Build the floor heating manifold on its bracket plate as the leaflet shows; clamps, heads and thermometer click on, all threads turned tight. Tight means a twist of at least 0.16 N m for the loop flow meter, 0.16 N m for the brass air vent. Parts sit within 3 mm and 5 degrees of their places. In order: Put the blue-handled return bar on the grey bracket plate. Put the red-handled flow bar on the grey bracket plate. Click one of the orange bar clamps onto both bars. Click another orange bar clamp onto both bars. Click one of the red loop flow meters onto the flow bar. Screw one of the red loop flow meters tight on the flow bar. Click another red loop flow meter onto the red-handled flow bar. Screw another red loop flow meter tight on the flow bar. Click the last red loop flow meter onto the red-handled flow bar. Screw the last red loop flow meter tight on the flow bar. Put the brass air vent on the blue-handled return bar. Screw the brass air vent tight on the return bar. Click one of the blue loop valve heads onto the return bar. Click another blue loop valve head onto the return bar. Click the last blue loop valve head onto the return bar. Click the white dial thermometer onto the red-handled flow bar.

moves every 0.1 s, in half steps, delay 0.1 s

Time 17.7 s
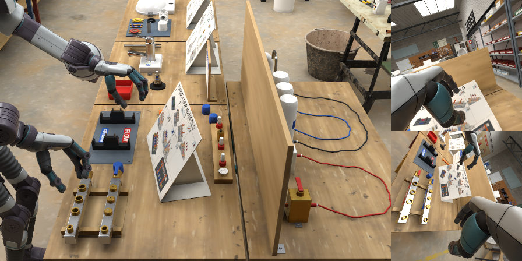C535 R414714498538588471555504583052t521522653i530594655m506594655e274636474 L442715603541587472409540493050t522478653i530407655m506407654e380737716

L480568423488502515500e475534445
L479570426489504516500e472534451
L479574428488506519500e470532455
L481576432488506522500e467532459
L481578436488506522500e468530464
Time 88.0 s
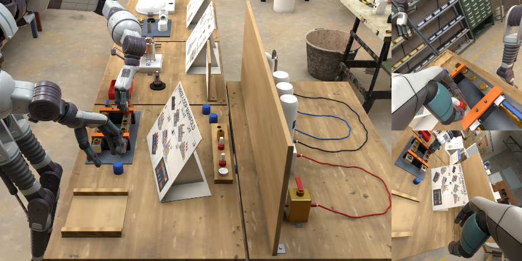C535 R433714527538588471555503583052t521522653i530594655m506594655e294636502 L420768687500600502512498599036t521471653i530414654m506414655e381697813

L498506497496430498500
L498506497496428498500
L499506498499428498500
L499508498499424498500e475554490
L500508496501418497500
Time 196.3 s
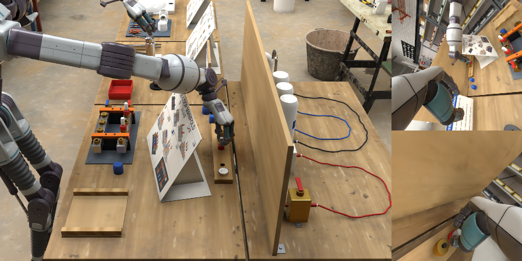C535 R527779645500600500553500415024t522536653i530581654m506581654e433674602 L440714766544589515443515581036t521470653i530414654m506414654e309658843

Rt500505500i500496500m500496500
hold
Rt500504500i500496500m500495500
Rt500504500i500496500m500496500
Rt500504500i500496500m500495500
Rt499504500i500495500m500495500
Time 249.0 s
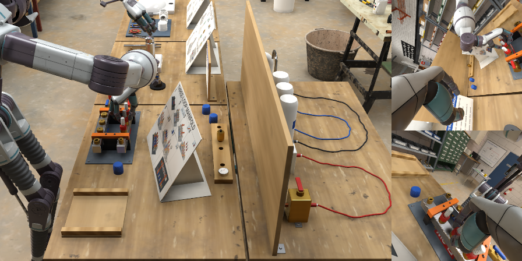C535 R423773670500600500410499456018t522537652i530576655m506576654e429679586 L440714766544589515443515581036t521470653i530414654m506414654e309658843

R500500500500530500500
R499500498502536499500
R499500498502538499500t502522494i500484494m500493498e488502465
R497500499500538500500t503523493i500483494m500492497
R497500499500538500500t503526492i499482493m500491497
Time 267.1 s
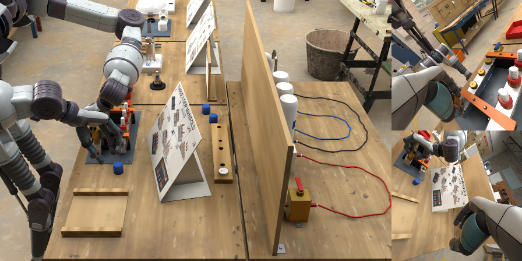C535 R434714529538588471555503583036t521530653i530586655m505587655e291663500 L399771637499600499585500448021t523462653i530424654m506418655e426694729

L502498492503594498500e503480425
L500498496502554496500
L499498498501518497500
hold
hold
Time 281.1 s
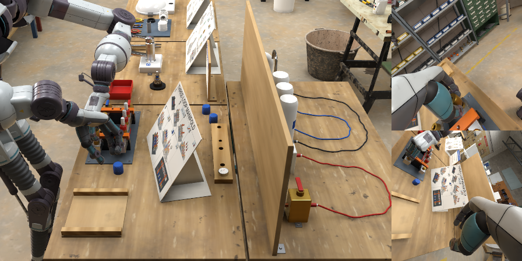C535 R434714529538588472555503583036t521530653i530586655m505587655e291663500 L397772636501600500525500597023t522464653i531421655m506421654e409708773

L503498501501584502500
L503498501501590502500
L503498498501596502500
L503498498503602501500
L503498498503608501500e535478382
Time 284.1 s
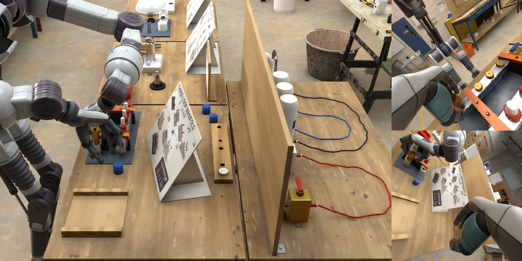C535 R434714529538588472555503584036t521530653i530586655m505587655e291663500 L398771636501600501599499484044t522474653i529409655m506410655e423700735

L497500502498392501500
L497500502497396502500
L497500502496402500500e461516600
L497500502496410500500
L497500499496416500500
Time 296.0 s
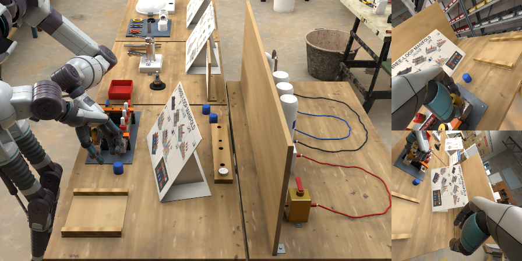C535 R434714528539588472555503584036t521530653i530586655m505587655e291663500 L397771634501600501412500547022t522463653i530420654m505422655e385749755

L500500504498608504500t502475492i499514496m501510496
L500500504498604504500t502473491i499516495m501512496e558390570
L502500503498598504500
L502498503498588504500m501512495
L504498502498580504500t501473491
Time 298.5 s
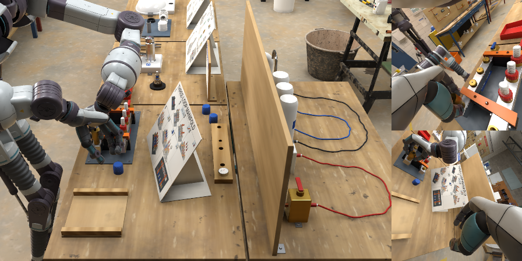C535 R434714529538588472555503583036t521530653i530586655m505587655e291663500 L398772635499600499584500446021t523463653i530420654m505422655e426695725

L500500500500496500500m501512495
hold
hold
hold
hold
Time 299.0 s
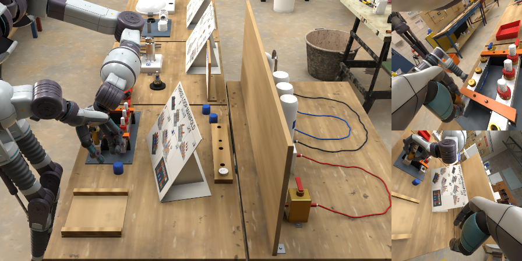C535 R434714529538588471555503583036t521530653i530586655m505587655e291663500 L398772635499600499584501445021t522463653i530420654m505422655e426695724

L499500498500514500500
L499500498500528500500t497477492i500514495m501512495e505486474
L499500498500534500500t497474491i500516495m501512495
L499500498500534500500t495474491
L500500500500488500500
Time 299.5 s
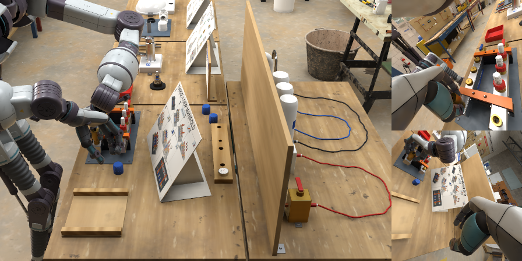C535 R434714529538588472555503583036t521530653i530586655m505587655e291663500 L398772635499600499572501431021t525462653i531420654m505423655e426693720

hold
hold
hold
hold
L499500498500508500500
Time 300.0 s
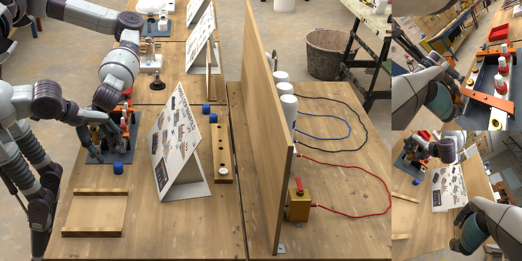C535 R434714529538588472555503583036t521530653i530586655m505587655e291663500 L398772635499600499577501437021t522462653i531420654m505421655e426694722

L499502498500518500500
L501502497500522500500
L502502499500520500500
L502502499500514500500e503488489
hold
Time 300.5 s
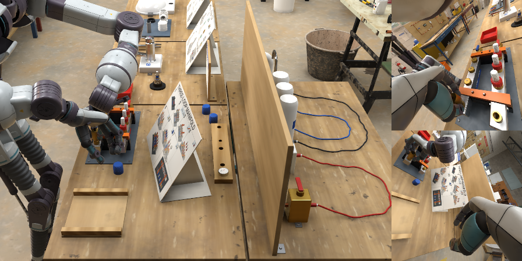C535 R434714529538588472555503583036t521530653i530586655m505587655e291663500 L398772635498600499568501427020t524462653i531420654m505422655e426694719

hold
Lt493475491m502513495
L500500500500500500500
hold
hold
hold
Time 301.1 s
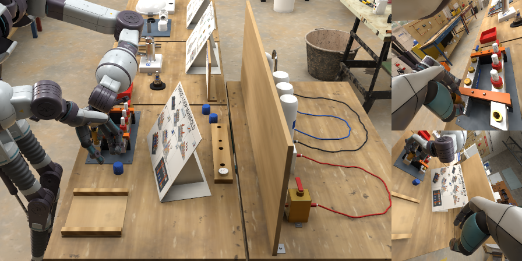C535 R434714529538588472555503583036t521530653i530586655m505587655e291663500 L398772635498600499568501427022t525463653i531419654m505422655e426692718

Lt495479493i499514496m501511495
Lt497491497i499506498m501505498
Lt500501500i500499500m500499500
hold
Lm500499500
Lt499500500i500499500
Lt499502500i500498500m500498500
Lt498506500i500494500m500493499
Lt497511500i499490500m501487499
Lt497508500i499493500m501490499
Li499497500m501496500
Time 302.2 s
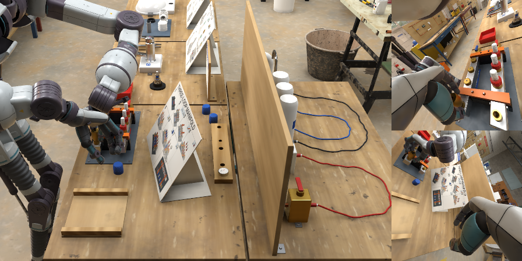C535 R434714529538588472555503583036t521530653i530586655m505587655e291663500 L398772635498600500567501426041t523472653i531410655m505411654e426692718

Li500501500
hold
Li500501500
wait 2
L500484500500502500500t500503500i500497500m500497500
L500464500t500504500i500496500m500496500
L502450499
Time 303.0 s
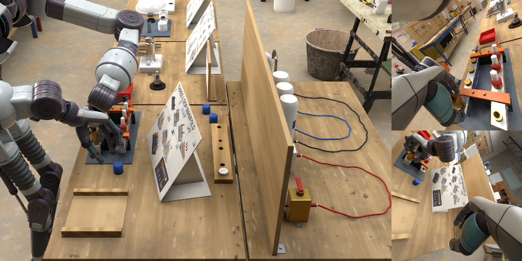C535 R434714529538588472555503583036t521530653i530586655m505587655e291663500 L398769635498600499567501426047t522476653i530408655m506408655e427692718

L500446500499498498500
L502438499496482493500e508466521
L504436495493466488500e508464535
L511448488488456489500e505474542
L521468480484450489500
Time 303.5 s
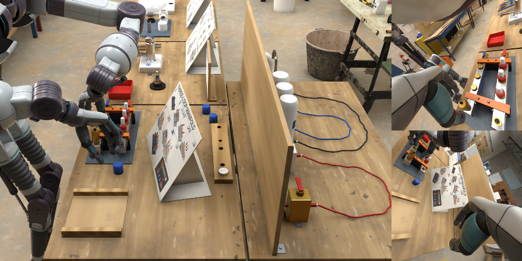C535 R434714528538588472555503584036t521530653i530586655m505587655e291663500 L399754634505600496578493438052t522478653i530406655m506405655e429684722

L529492475482446490500
L528512473483446492500
L526526474482444494500
L523528476481444496500e490530549
L520530478481446496500
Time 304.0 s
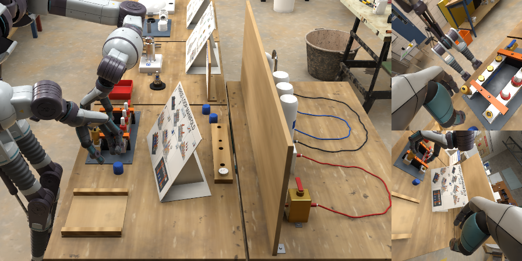C535 R434714528538588472555503584036t521530653i530586655m505587655e291663500 L407755627518598487597480485052t522478653i530406655m506405655e427687734

L521530480479446497500
L521532480478446499500
L519534481478446499500
L518536479476446499500
L518536479476446499500e470548550
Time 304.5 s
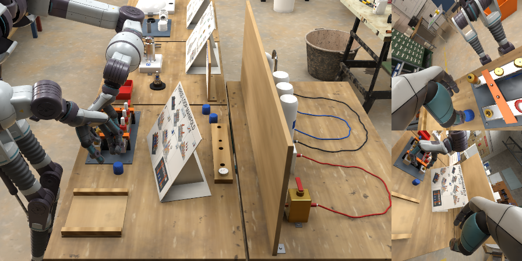C535 R434714529538588472555503584036t521530653i530586655m505587655e291663500 L412762621528594483591480536052t522478653i530406655m506405655e423696746

L518538479476448499500e468552546
L520540478474450500500e463560539
L515544479476454499500
L515540479477458498500
L513536480482466497500
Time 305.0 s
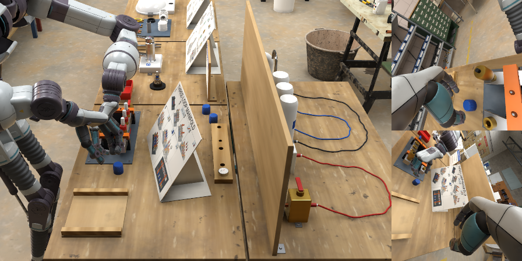C535 R434714529538588472555503584036t521530653i530586655m505587655e291663500 L418772615537590479564491576052t522478653i530406655m506405655e415711755

L511536484485472498500
L510534486489480497500
L506534491492486498500
L503522493
L499510498496498498500
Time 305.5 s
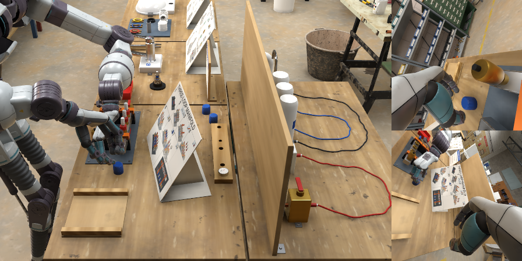C535 R434714529538588472555503584036t521530653i530586655m505587655e291663500 L420781611542588478547499588052t522478653i530406655m506405655e406724757

hold
hold
L501508502
L502518503
L499526503
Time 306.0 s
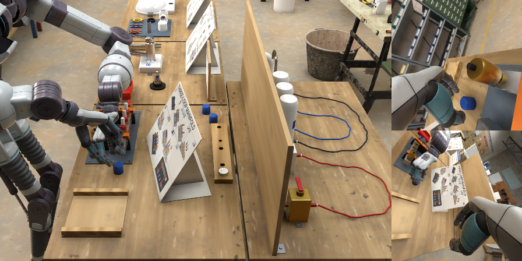C535 R434714529538588472555503583036t521530653i530586655m505587655e291663500 L420782611543587477547500588052t522478653i530406655m506405655e405726757

L499530503
L499534503
L500532500
L500526500
L500520500
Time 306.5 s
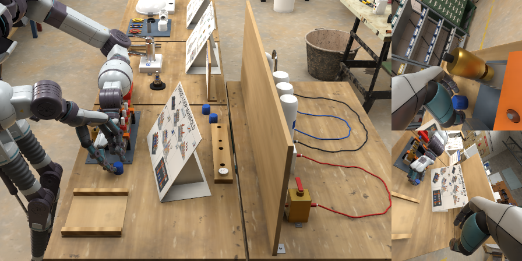C535 R434714529538588472555503583036t521530653i530586655m505587655e291663500 L420790611543587477547500588052t522478653i530406655m506405655e403729757

L500514500
hold
L500500500
hold
Lt500497500i500502500m500502500
Lt500494500i500505500m500505500
Lm500505500
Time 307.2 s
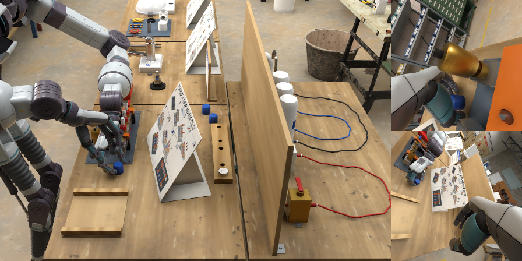C535 R434714529538588472555503583036t521530653i530586655m505587655e291663500 L420792611543587477547500588052t522478653i530406655m506406655e402731757

Lt500496500i500505500m500505500
Lt500497500i500505500m500505500
Lt500497500i500505500m500505500
Lt500497500i500505500m500505500
Lt499496500i500505500m500505500
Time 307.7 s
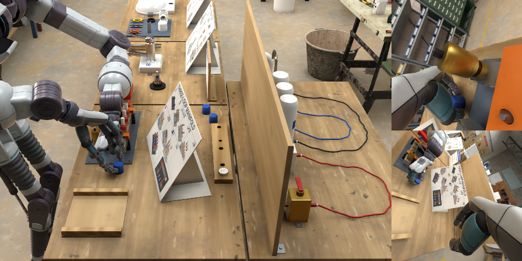C535 R434714529538588472555503583036t521530653i530586655m505587655e291663500 L420792611543587477547500588036t522471653i530414655m506414655e402731757

Lt499501500i500505500m499500500
Lt500497499i500502499m500501499
Lt501488497i500505498m500504498
Lt502480495i499509497m501507498
Lt501485497i499508498m500505499
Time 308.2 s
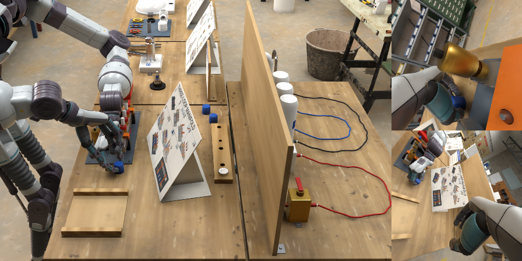C535 R434714529538588472555503583036t521530653i530586655m505587655e291663500 L420792611543587477547500588032t522470653i530418654m506416654e402731757

hold
Li500508498
hold
hold
L501480502
L500460504
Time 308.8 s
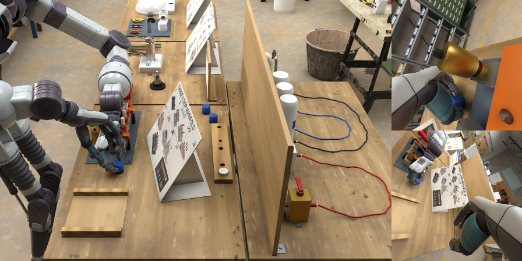C535 R434714529538588472555503583036t521530653i530586655m505587655e291663500 L420792611543587477547500588031t522468653i530418654m505416655e402731757

L504446510
L504440518501502502500
L503426531501506502500
L500418545500508500500t501486497i500509498m501506498
L493418561500508500500t501484496i500510497m501507497
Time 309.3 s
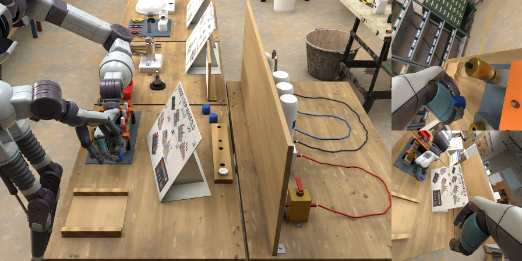C535 R434714528538588472555503584036t521530653i530586655m505587655e291663500 L421778615542587476549500587031t522468653i530418654m505416655e406723762

L484422573501510502500t501482495i499512497
L475434584501512502500t502480495i499512497m500508497e494434581
L468450593501512502500m500507498
L462470597501512502500
L455486601501514502500
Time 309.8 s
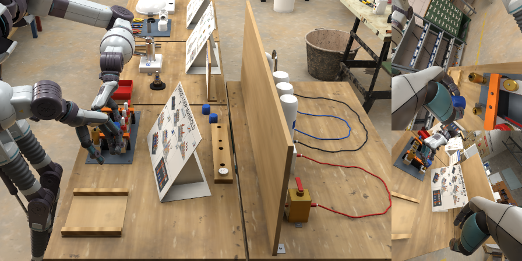C535 R434714528538588472555503584036t521530653i530586655m505587655e291663500 L416759635540587472557500582030t522468653i530418654m506417654e404707782

L449504600501514502500
L449516596501512502500
L451526587501510502500
L454532578500508500500e435484566
L460534560501506502500
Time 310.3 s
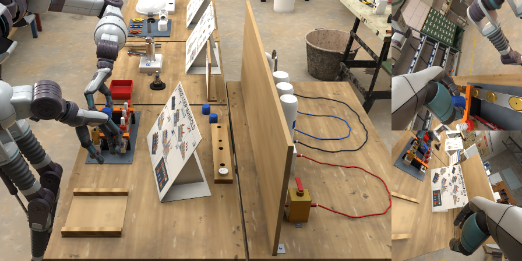C535 R434714529539588472555503584036t521530653i530586655m505587655e291663500 L403760660537587468566500576030t522468653i530418654m506417654e388701806

L471532544503504501500t501484496i500510497
L480530532t501482496i500511497
L486526523500502500500t501485497i500509498m500506498
L493516511
L498506504
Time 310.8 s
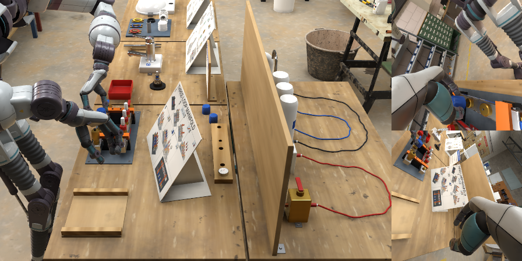C535 R434714529538588472555503584036t521530653i530586655m505587655e291663500 L395768672536587467568500573030t522468653i530418654m506417654e377700816

L498502501501500502500
L500500500
hold
hold
L500504500
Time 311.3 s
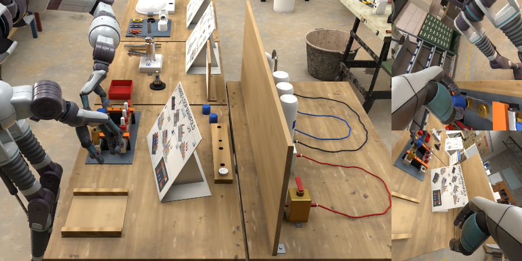C535 R434714528538588472555503583036t521530653i530586655m505587655e291663500 L395768672535587467568500573031t522468653i530418654m505417654e376700816

L500508500
L500514500
L501518502
L498518501
L498514501
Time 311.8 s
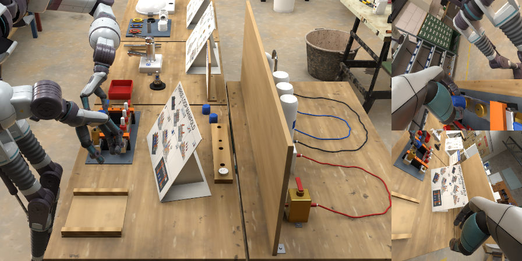C535 R434714529538588472555503583036t521530653i530586655m505587655e291663500 L395771672535588467568500573031t522468653i530418654m505417654e376701816

L500510500
L502508499
L502508499
L501510502t501483496i499511497m501507498
L501512502t501481495i499512497
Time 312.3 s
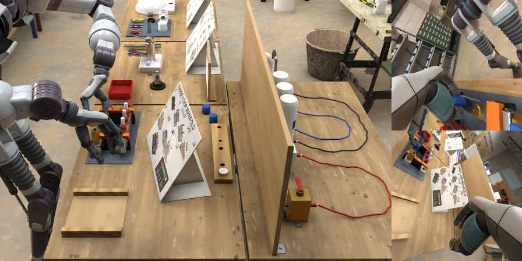C535 R434714529538588472555503583036t521530653i530586655m505587655e291663500 L395774672535587467568500573030t522468653i530418654m505417654e376702815

L503516501
L503518501
L503518501t503481495
L503518501
hold
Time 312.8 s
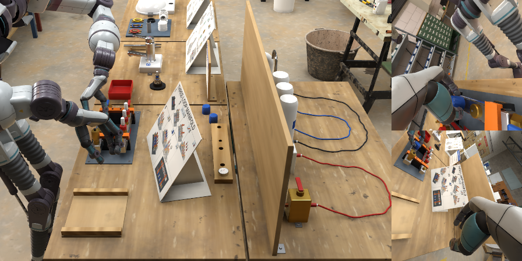C535 R433714529538588472555503583036t521530653i530586655m505587655e291663500 L395775672536587466568500573030t520468653i529419654m505416654e375703815

hold
hold
L503506501
L503500501
L503498501
L503496501
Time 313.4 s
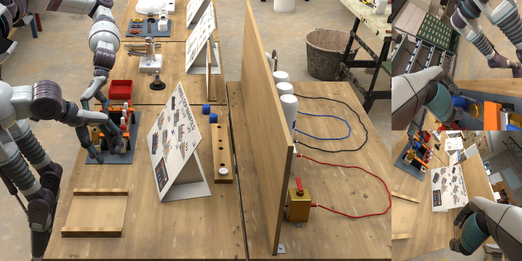C535 R434714528538588472555503583036t521530653i530586655m505587655e291663500 L395775672535587467569500573030t520468653i530419654m505416654e375703815

hold
hold
hold
hold
L500500500
hold
hold
Lt501481495i500512496
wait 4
Lt501487497i499508498m500506498
L500498500t500496499i500502499m500502499
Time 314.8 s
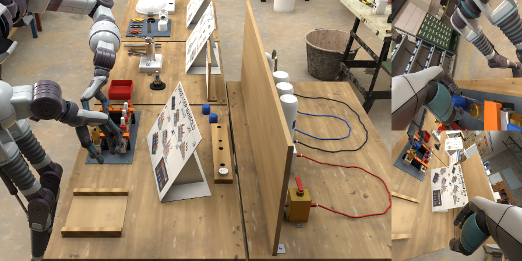C535 R434714529538588472555503583036t521530653i530586655m505587655e291663500 L395775672535587467568500573030t521468653i530419654m506416654e375703815

L500498500502502499500t500501500i500499500m500499500
hold
Lt500501500m500499500
Li500499500m500499500
L500500500498498501500t500503500i500497500m500497500
L500496500t500507500i500491500m500494500
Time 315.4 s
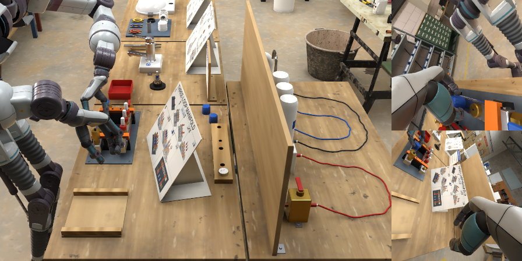C535 R434714529538588472555503583036t521530653i530586655m505587655e291663500 L395775672535588467569499572035t521470653i531416654m505414655e376703815

L500482500t500509500i499489500m500492500
L501464502t500506500
L508454505
L519450512502498499500
L541452524504494500500
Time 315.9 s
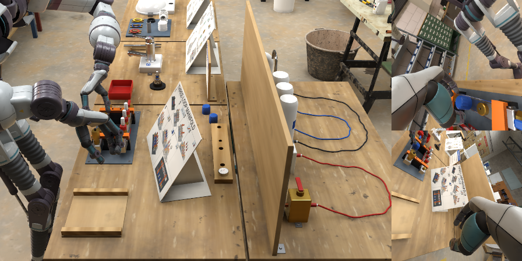C535 R434714529538588472555503583036t521530653i530586655m505587655e291663500 L396767673536587467568500573053t521479653i530405654m505405655e376700816

L563456536507490500500
L579462543509486499500
L585466546511482498500e505458511
L588470546512480497500
L591476547511478498500
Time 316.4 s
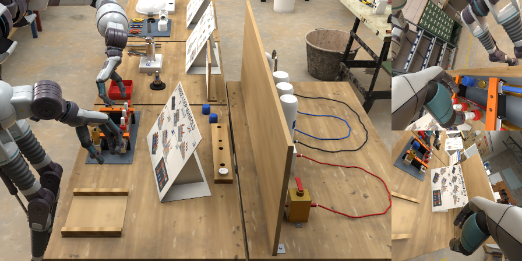C535 R434714529538588472555503583036t521530653i530586655m505587655e291663500 L415756684540589478559493581053t521479653i530405654m505405655e376690820

L592482546508478497500
L595486547504478495500
L595490547500476496500e496484505
L594494545498476497500e498488504
L596498544496476498500e500494500
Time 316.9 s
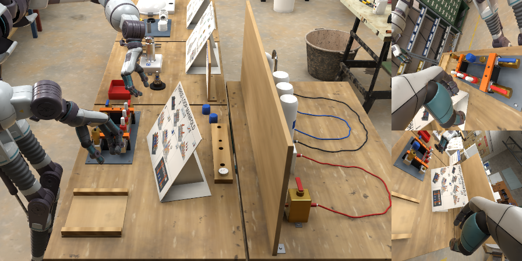C535 R434714529538588472555503583036t521530653i530586655m505587655e291663500 L440753697545589491541489591053t521479653i530405654m505405655e376685821

L596506544495478496500e502502499
L598510543494478494500e503506498
L596516541493478497500e507510493
L598518540493478497500e510514489
L597524538492478495500e512516485
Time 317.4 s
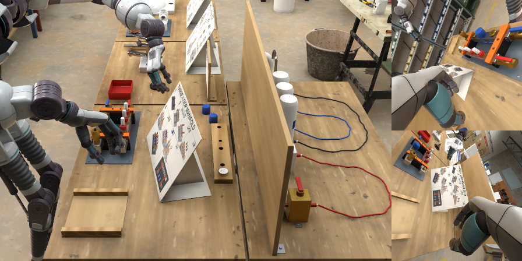C535 R434714529538588472555503583036t521530653i530586655m505587655e291663500 L466755709547588496521493597053t521479653i530405654m505405655e377685820

L593534536492480495500e517522482
L594538533494482494500e520524478
L592546530494484494500e524528474
L588550528497484495500
L576556523498486497500
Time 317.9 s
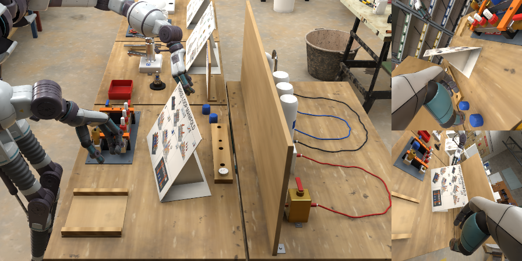C535 R434714529538588472555503583036t521530653i530586655m505587655e291663500 L492765718550586498504499600053t521479653i530405654m505405655e382691815

L566554518500490496500
L548552513501494494500
L533546508500496496500
L519540504
L510534501e508512486
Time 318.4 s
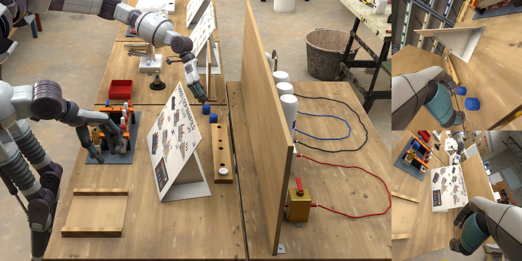C535 R434714529538588472555503583036t521530653i530586655m505587655e291663500 L506778723552586501497501600053t521479653i530405654m505405655e388700807

L506520501502498499500e506502494
L502506499
hold
hold
hold
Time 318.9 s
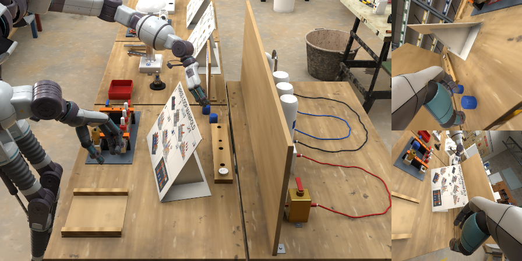C535 R434714529538588472555503583036t521530653i530586655m505587655e291663500 L507781723552585502496500600053t521479653i530405654m505405655e389701805

hold
L500510500
L500520500
L500528500
L500530500
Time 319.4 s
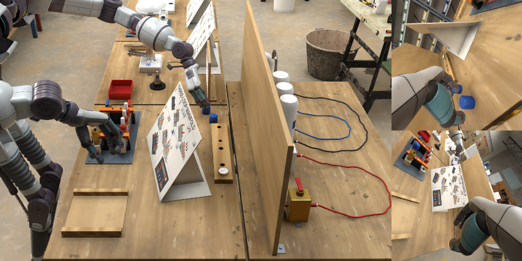C535 R434714529538588472555503583036t521530653i530586655m505587655e291663500 L507784723552585502496500600053t521479653i530405654m505405655e389702804

L500532500
L500532500
L500530500
L498524501
L500512500
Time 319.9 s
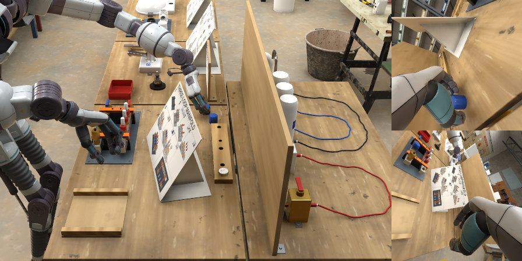C535 R434714529538588472555503583036t521530653i530586655m505587655e291663500 L506792723552585502496500600053t521479653i530405654m505405655e389707802

hold
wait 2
Lt500496500i500503500m500504500
Lt500494500i500505500m500506500
hold
Lt500496500i500505500m500506500
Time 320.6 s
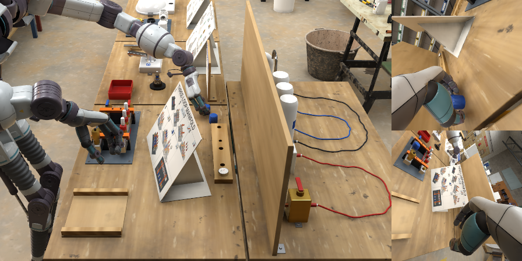C535 R434714529538588472555503583036t521530653i530586655m505587655e291663500 L507793723552585502496500600047t521476653i530408654m505409655e389708801

Lt500497500i500505500m500506500
Lt500497500i500505500m500506500
Lt500497500i500505500m500506500
Lt500501500i500505500m500501499
Li500505500m500500499
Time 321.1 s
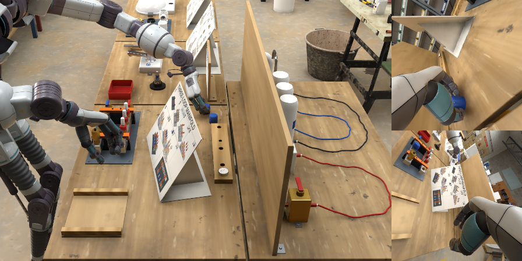C535 R434714529538588472555503583036t521530653i530586655m505587655e291663500 L507793723552585502496500600035t521471653i530415654m505417655e389708801

Li500505500
Lt500495500i500501500m500502500
Lt501488498i500504498m501504499
hold
Lt501488498i500506498m500504499
